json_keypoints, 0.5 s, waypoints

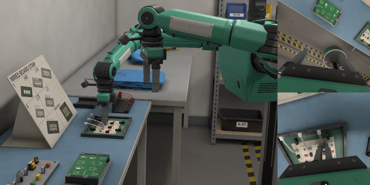R 668 -64 24, 0 1 -100, -32 -95 -1, 10. L 582 388 290, 0 0 -100, 0 -100 0, 110. Base. Camera 907 1763 653, -20 -94 -27, -98 20 1
{"right": {"points": [667.6, -64.2, 144.0, 672.9, -49.3, 24.1, 663.2, -77.8, 23.9]}, "left": {"points": [581.9, 388.2, 410.3, 581.7, 323.0, 290.4, 581.7, 453.0, 290.2]}, "base": [0.0, 0.0, 0.000]}

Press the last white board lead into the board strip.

{"right": {"points": [669.3, -66.4, 142.8, 673.0, -56.4, 22.8, 666.5, -75.3, 22.7]}, "left": {"points": [582.2, 387.8, 410.2, 582.1, 322.7, 290.2, 582.0, 452.7, 290.1]}}
